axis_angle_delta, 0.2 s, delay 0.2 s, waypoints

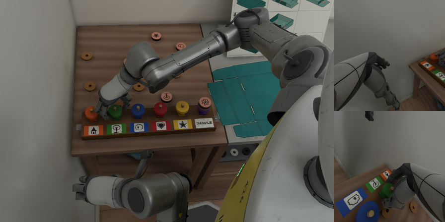R 540 -192 844, 0 -1 -100, 57 82 -1, 49, tips 13 18 134, 26 83 136, 7 84 135, -11 44 69. L 410 46 926, 19 -29 -94, -86 -51 -2, 104, tips 9 10 133, 25 -112 135, 6 -113 135, -11 -113 131. Base. Camera 202 209 1718, 19 -48 -86, -88 -47 7

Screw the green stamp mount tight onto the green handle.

right position: 0.3 -0.2 0.2; rotation: 0.02 0.02 1.00 46.8; gripper: 5.0; thumb: 0.0 -0.1 0.0; index: 0.0 0.0 0.0; middle: 0.0 0.0 0.0; ring: 0.0 -0.1 0.2
left position: 0.0 0.1 0.0; rotation: 0.60 0.15 -0.78 0.4
base: 0.0 0.0 0.0
